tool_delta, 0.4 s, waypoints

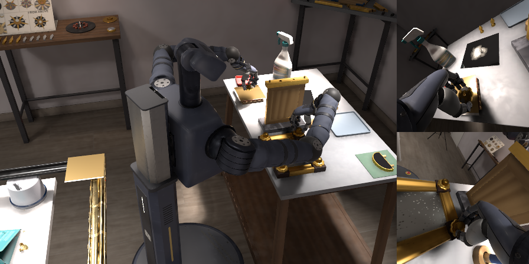R 426 1083 1444, 0 100 0, -82 0 57, 22, tips 15 29 124, 21 66 125, 4 67 125, -12 67 121, -28 69 109. L 229 1036 1742, 0 100 0, -83 0 -56, 40, tips 15 -20 124, 21 -74 125, 4 -75 125, -12 -69 122, -28 -71 109. Base. Camera 1887, -1 60 80, 100 2 0

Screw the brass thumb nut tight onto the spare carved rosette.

R500501500500500480496t500503500i500497500m500497500r500493500l500494500 L500500500500500500485t501486497i500509498m500505499r500499500l500500500 B500500500
